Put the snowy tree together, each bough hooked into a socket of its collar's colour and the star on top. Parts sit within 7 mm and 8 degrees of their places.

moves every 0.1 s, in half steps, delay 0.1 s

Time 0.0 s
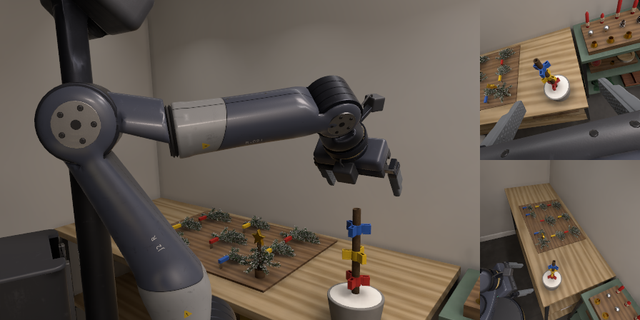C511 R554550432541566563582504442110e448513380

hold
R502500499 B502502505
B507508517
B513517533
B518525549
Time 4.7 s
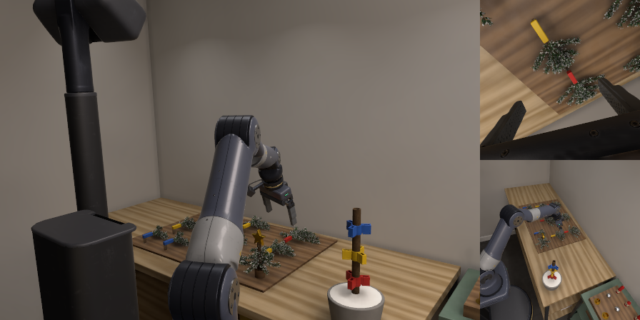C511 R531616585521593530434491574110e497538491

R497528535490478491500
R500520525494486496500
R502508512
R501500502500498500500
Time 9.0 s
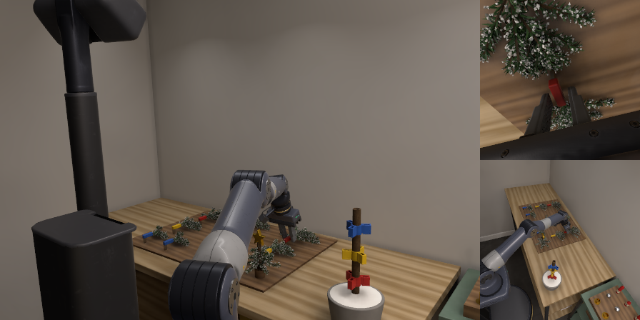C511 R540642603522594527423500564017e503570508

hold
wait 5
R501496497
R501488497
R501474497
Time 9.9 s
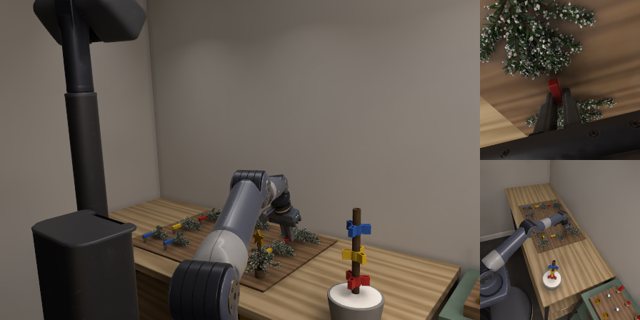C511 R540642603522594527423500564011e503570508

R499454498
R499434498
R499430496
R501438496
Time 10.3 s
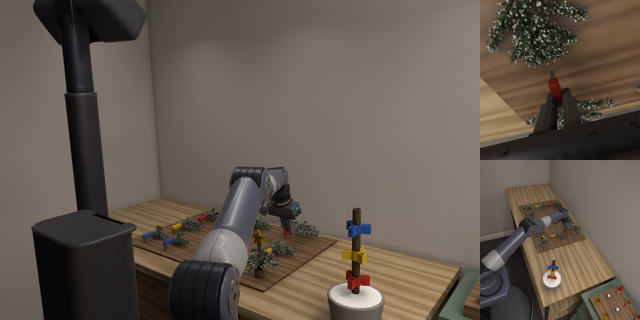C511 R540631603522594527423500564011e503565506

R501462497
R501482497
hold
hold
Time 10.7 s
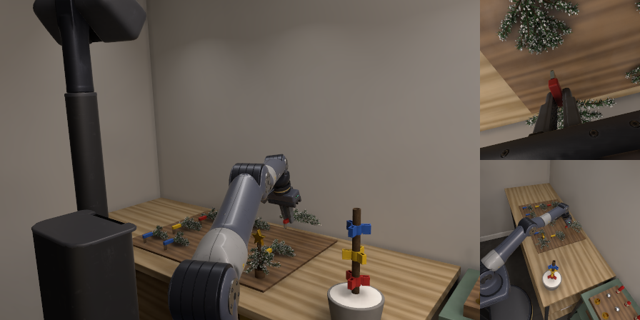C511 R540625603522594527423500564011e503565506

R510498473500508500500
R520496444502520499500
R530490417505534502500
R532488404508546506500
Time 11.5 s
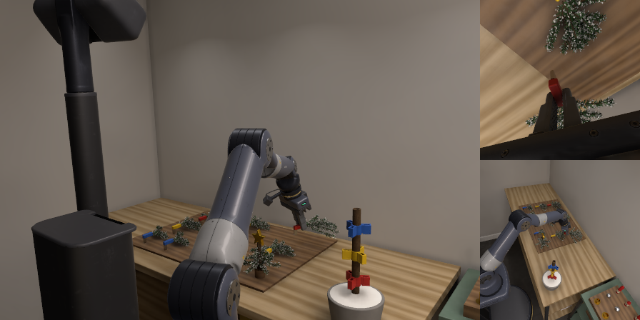C511 R549623577528593522459491591011e504539490

R521526403492548501500
R523530409489544500500
R524534417489536498500
R523532426490530497500
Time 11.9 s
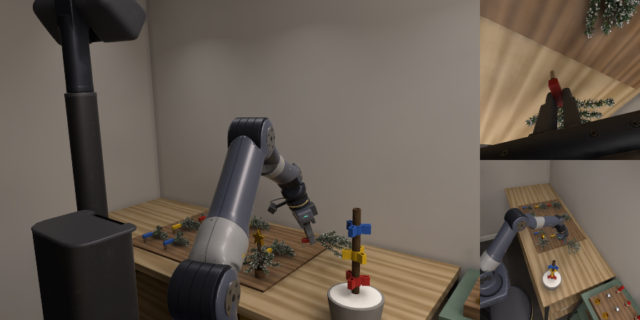C511 R554629557533594507494495600011e504534484

R519530434495526498500
R517526445497522499500
R514528455498516501500
R511528466498510501500
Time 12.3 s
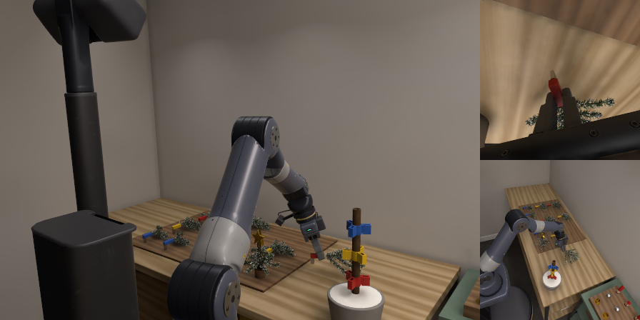C511 R558635543534594496514499599011e507533483

R506528481
R502528493
R499522498
R499514498
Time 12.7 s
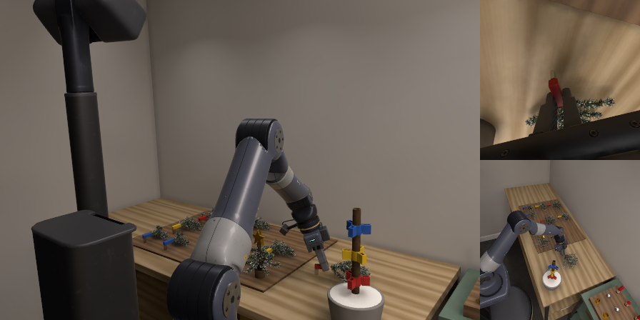C511 R560643539534594493519500598011e509535484

R499506498
hold
hold
R499498498500500500519
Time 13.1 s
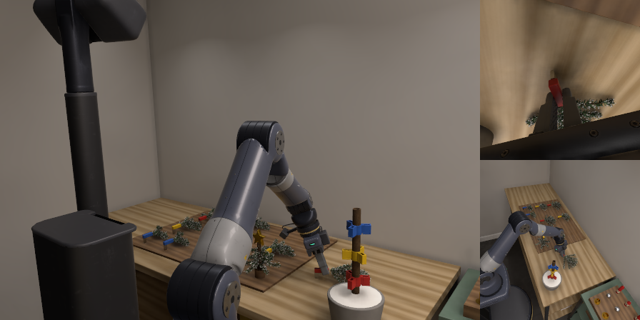C511 R560644539534594494518500598011e509536484

hold
hold
hold
R499496498502500506500
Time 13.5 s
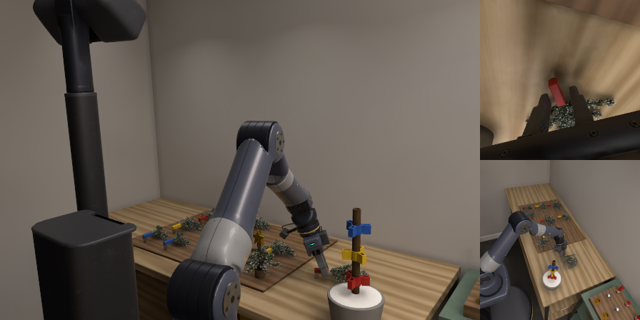C511 R560644539534594493518500598030e509536485

R497492499503500514500
R496488499505500520500
R496486499506500523500
R497486499505500526500
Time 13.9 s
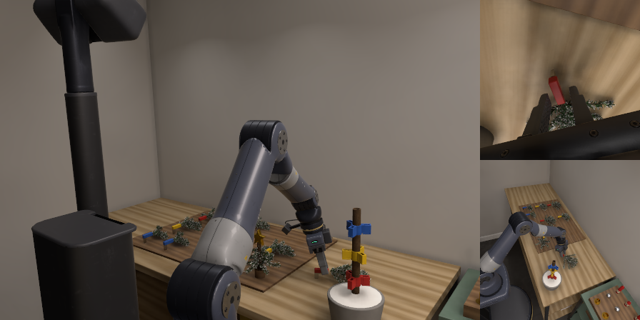C511 R559642539521598496518500598030e512535482

R499486498506500528500
R501486497506500528500
R501484497506500528500
R504486499506500528500
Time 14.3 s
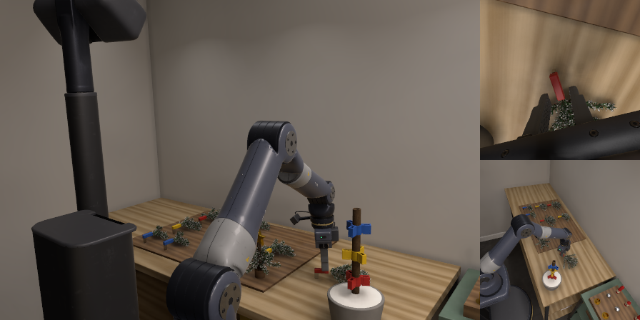C511 R559640539504600500518500598030e516536481

R505486496506500528500
R505486496505500526500
R508486497505500526500
R508488497504500522500
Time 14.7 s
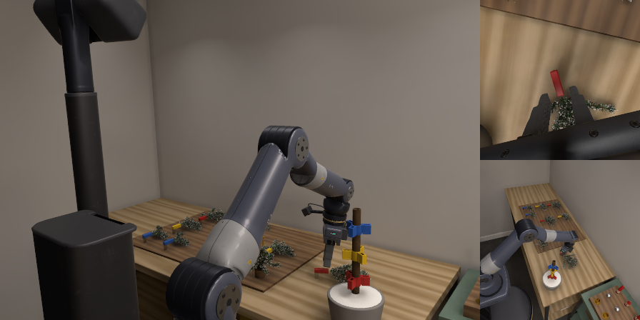C511 R560637539483599503518500598030e522539479

R507490495504500518500
R505492496503500514500
R503494497501502510500
hold
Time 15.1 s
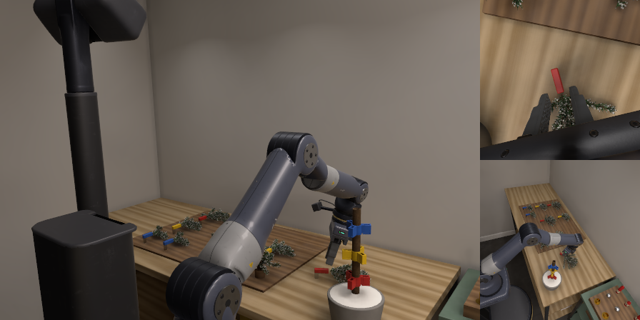C511 R562635539471596506518500598030e527542479

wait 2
R499498498
R499500498
R496506499502500506500
R491514499503500514500
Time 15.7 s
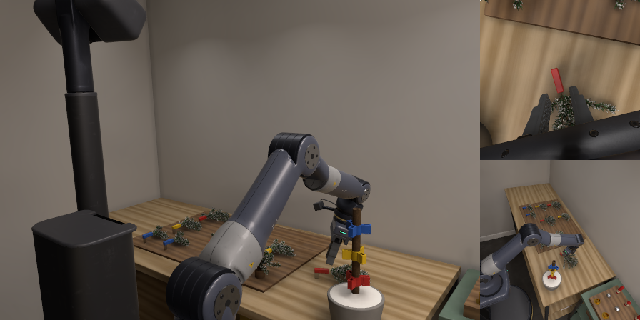C511 R562635538470595506519500598030e528543479

R489520500503500516500
R487522500503500516500
R489526500501500510500
R493526498
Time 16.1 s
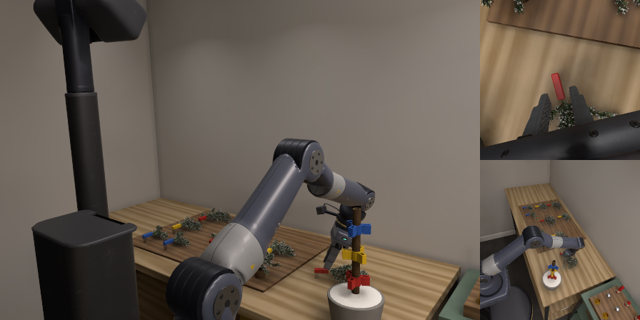C511 R559640539459591508519500598030e532548480

R493522498
R495516498
R497508499
hold
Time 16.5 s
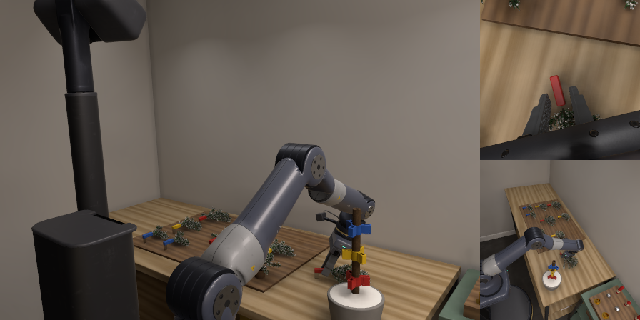C511 R558645539459591508519500598030e532550481

hold
R499498498500500500470
hold
hold
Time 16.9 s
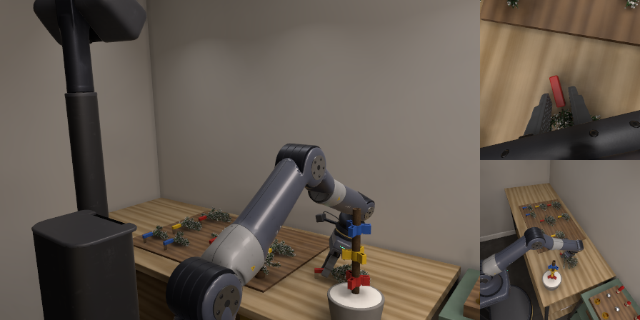C511 R558645539459591508519500598023e532550481

R499498498
hold
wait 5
R499496498
R499484498
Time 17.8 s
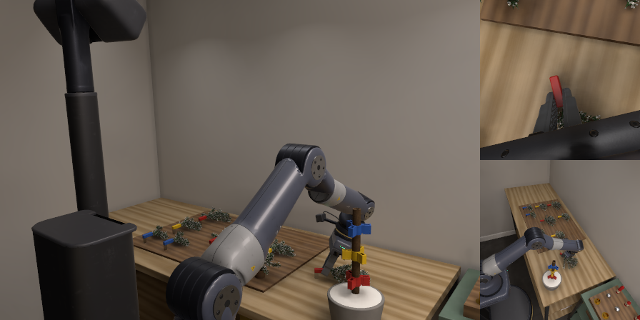C511 R558645539459591508519500598011e532550481

R502470493
R507460478
R516458460
R527456444
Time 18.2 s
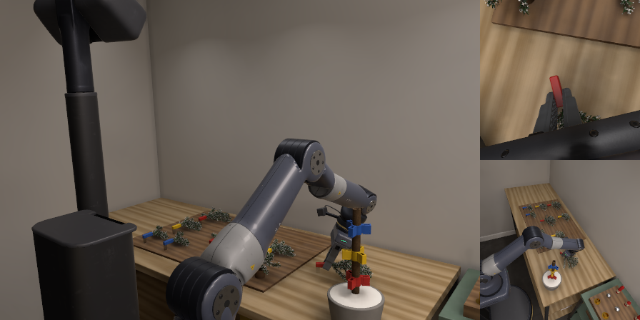C511 R559639536459591508519500598011e531547479

R537456436501500497500
R535464443
R528474458501500497500
R515486478
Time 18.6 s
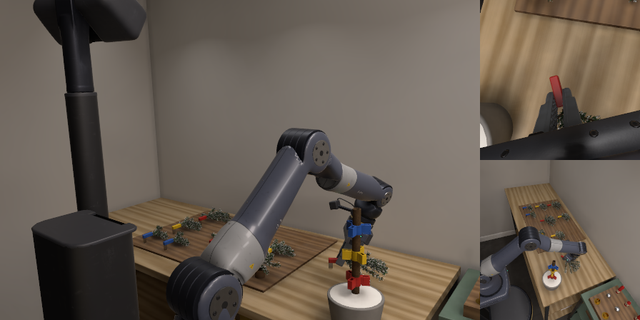C511 R567631524460591509519499598011e532540471

hold
hold
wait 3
R497500499
hold
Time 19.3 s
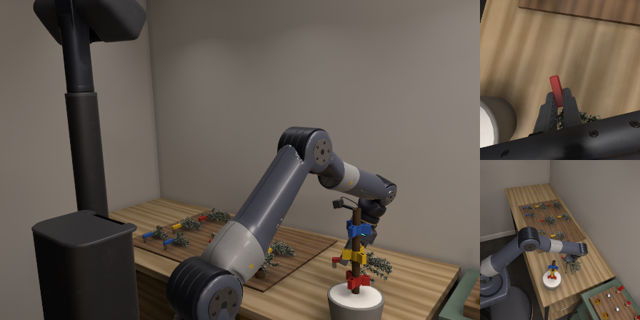C511 R568629522460591509519499598011e532539469

hold
hold
R510484481
R523468464499500498500
R538452451501500496500
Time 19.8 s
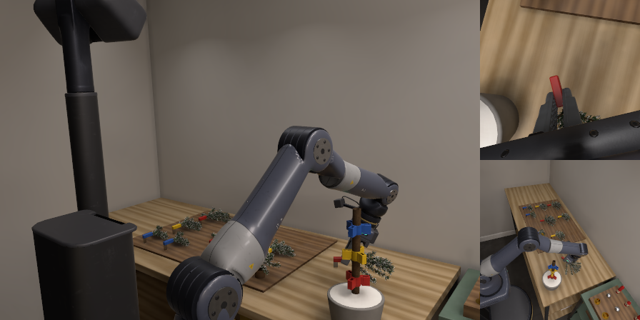C511 R569628520461591509519499598011e533538468

R546440443502500493500
R549436436502500493500
R549434430501500496500
R543440423
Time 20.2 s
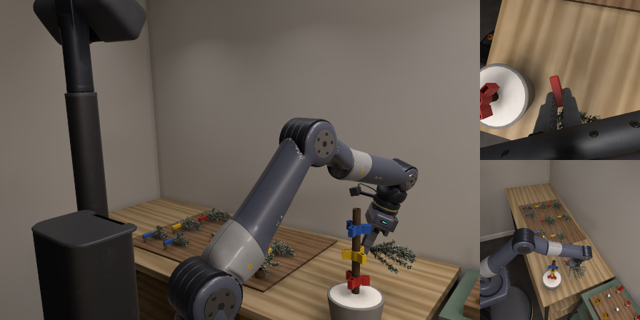C511 R579615508465593510519497598011e533533460

R532450417499500503500
R516466407498498507500
R503482406497498510500
R490498417496498508500
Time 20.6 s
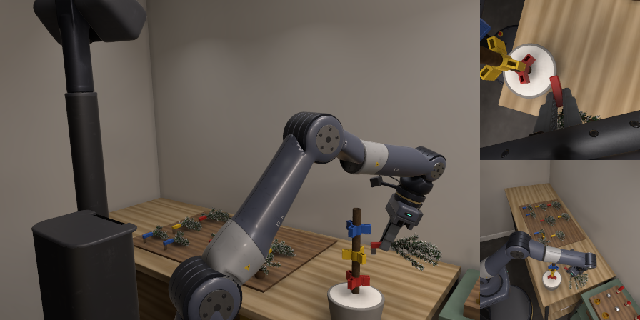C511 R585606487461592509519499598011e534529449

R483510434498498505500
R481514454
R486512471
R491508486
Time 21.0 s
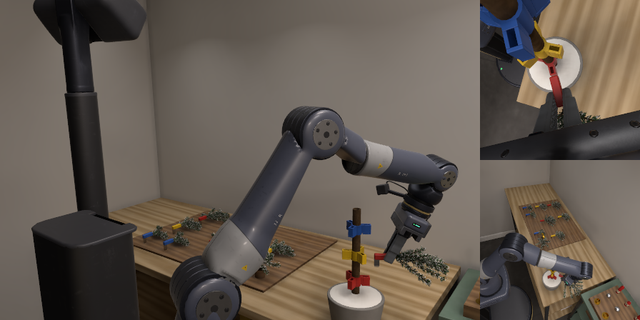C511 R582608476459591507518500598011e532526444

hold
hold
hold
R487502500
R477506502502502499500
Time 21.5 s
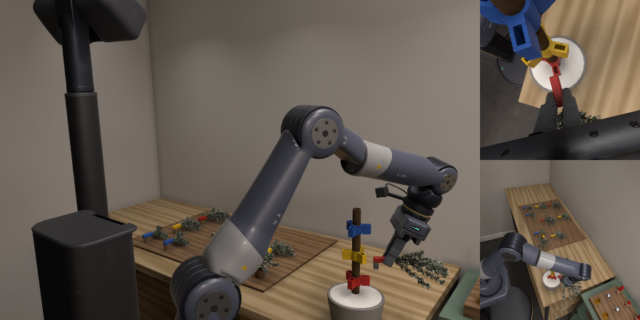C511 R582609475459591507518500598011e532526444

R475506502
R480506503
R484508502
R490510501
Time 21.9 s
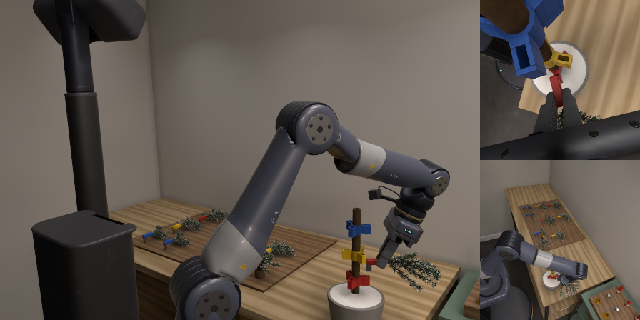C511 R577611476459591508519499598011e529524444

R496512499
R497516499
R499520498
R499522498
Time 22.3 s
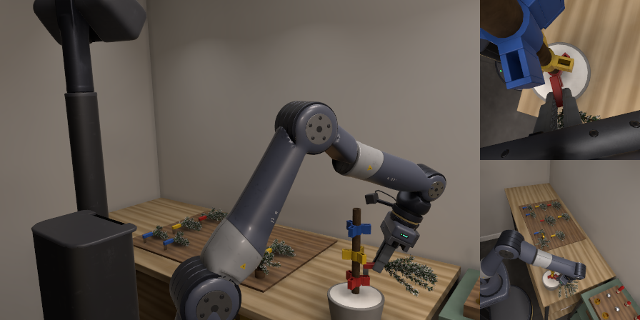C511 R576614476459591508519500598011e529524444

R500520500
R500516500
hold
R497502499
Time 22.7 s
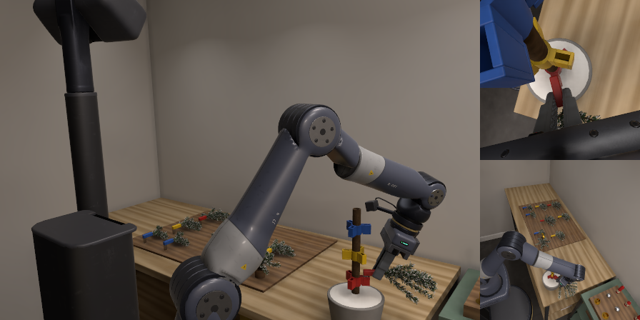C511 R576618476459591508518500598011e531525445

hold
hold
R500500500500500500519
hold
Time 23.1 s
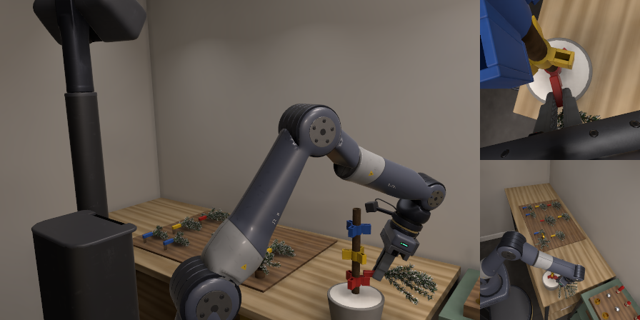C511 R576618476459591508519499598011e531525445

R498498501
R497494499
R504480499
R507466502502500499500
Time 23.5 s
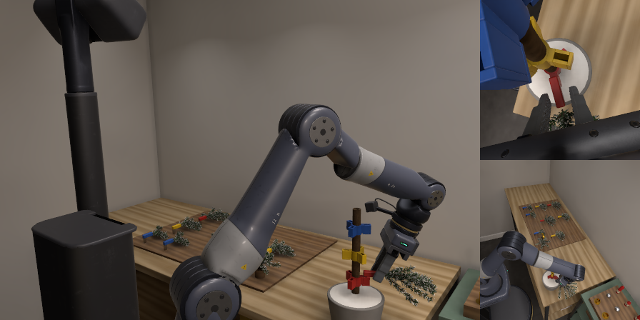C511 R576618477459591508519499598030e530525445

R509458518504496494500
R507456538507490489500
R505458556509484484500
R502462565512480479500
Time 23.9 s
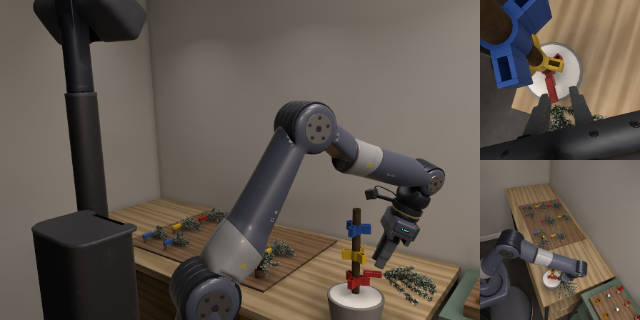C511 R578610481462592510515496599030e528523445

R499466570514480474500
R498474571513480472500
R492484573512480473500
R489490576512478473500
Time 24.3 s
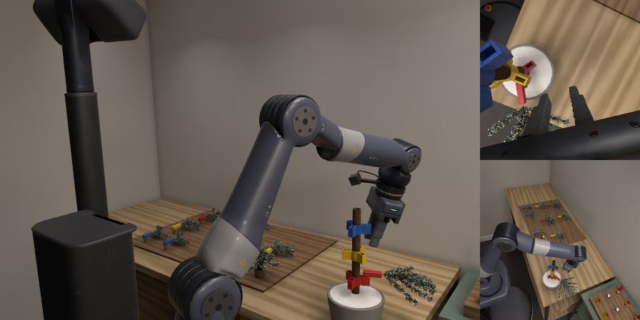C511 R578603496478597513498486599030e521520449

R482500581512478473500
R474510583510476475500
R468520583509474478500
R462530584508474480500
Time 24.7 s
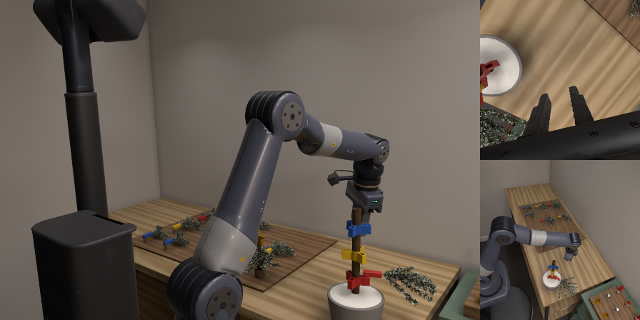C511 R574603516496598519475480595030e514519455

R457538583507474483500
R454544580505474483500
R451546577503474484500
R450546575502476487500
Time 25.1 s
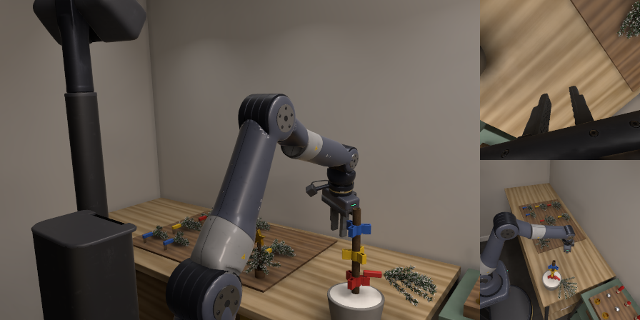C511 R565611532504597523457481588030e511520461

R451544577502476487500
R453544578501474485500
R454540580500474483500
R453536582500476481500
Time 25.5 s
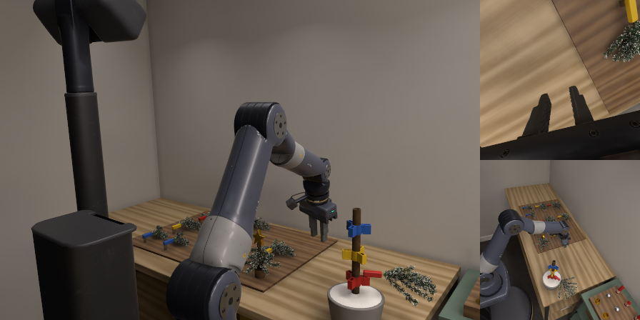C511 R555621549510597524439487578030e509525472

R455526584499478479500
R461520582500480481500
R468514571500486487500
R475508560502492493500
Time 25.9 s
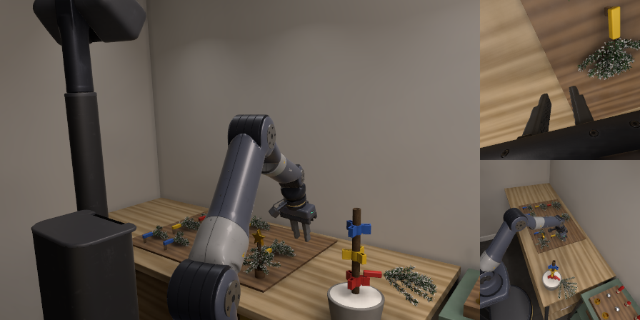C511 R545628568520595525426498567030e504533484

R482504545
R488502527
R494498513
R499498503500500500500
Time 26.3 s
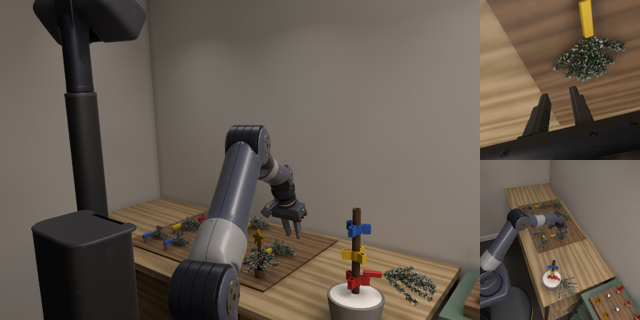C511 R541629579522594526423500564030e502539491

hold
hold
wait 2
R501496496
hold
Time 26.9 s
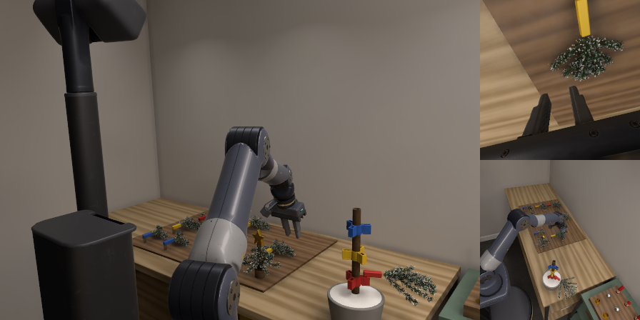C511 R541629579522594526423500564030e502540491

hold
hold
B500502500
B501507500
B502516500
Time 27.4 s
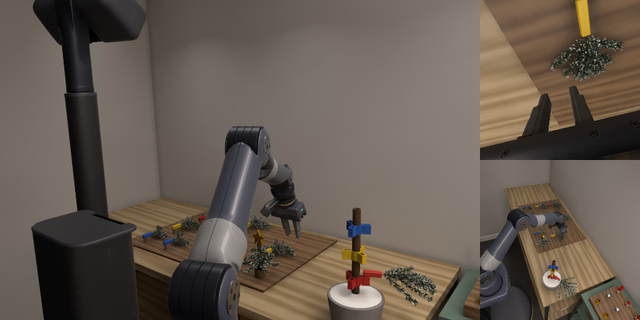C511 R541629579522594526423500564030e502539491

R499498498 B502525501
B503533501
B504540501
B505546500
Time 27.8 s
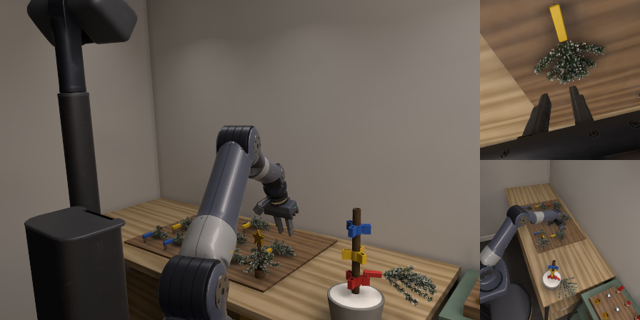C511 R532629588522594527423500564030e492539502

B505553501
B506559501
B506564501
B507567501
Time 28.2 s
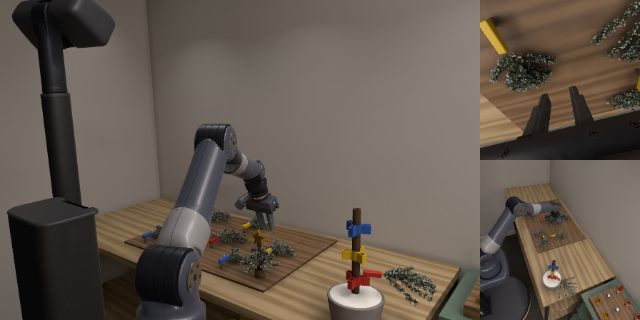C511 R515629605522594527423500564030e474539520

B507569501
B507570502
B507571502
B506569501
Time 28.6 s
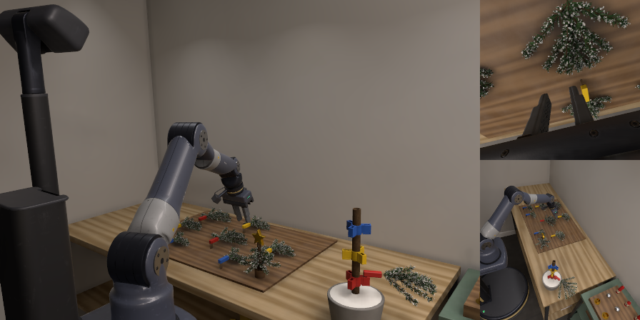C511 R493629628522594527423500564030e453539542

B506568501
B506565501
B507562501
B506556501
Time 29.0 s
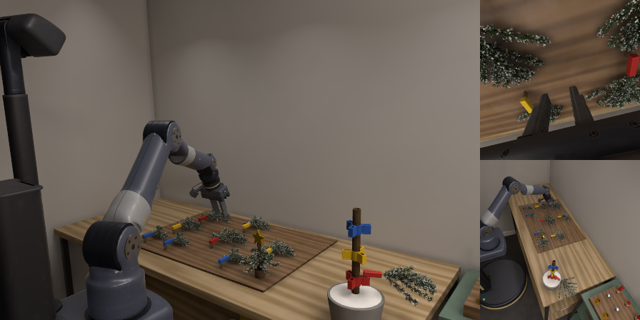C511 R475629646522594527423500563030e437539558

B505551501
B504544501
B504537501
B503530500
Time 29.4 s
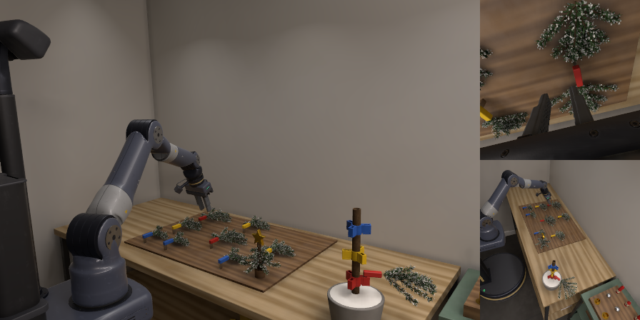C511 R457629664522594527422500563030e418539577

B502522500
B501514500
hold
hold
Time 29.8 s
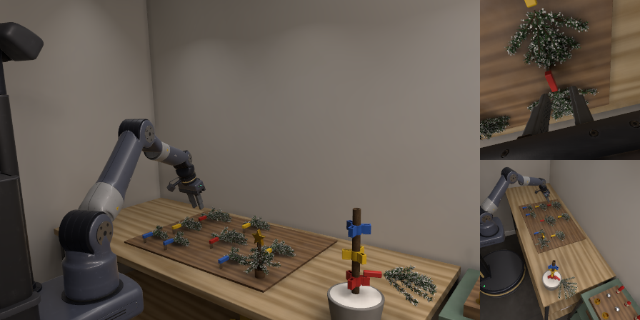C511 R451629670522594527422500563030e414539581

hold
R513518500 B500501500
R527540503502502499500
R529548503
